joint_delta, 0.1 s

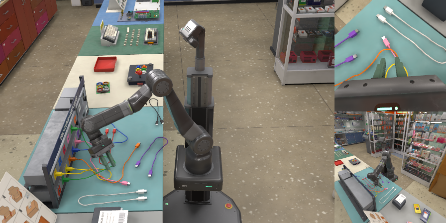R joints 64 35 70 27 91 -120, 310 -415 79, 31 41 -86, 80 -60 0, 23. Torso joints 315. Base. Camera 1596 -13 1228, -83 -8 -54, -8 100 -3

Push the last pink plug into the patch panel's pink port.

R442518488460539395500
